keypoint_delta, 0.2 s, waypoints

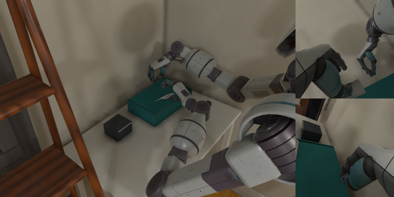R 34 846 1371, -17 99 -3, -97 -17 -20, 0, tips 19 52 151, 31 63 154, 6 63 154. L 108 791 1157, -53 54 65, 38 84 -39, 50, tips 22 -27 153, 29 -95 154, 6 -100 154. Base. Camera 999, -1 58 81, 100 1 0

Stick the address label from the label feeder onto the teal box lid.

R503498505495500498496500497t501498501i500501501m500501501 L496502519501502499497494501t500501500i500499500m500499499
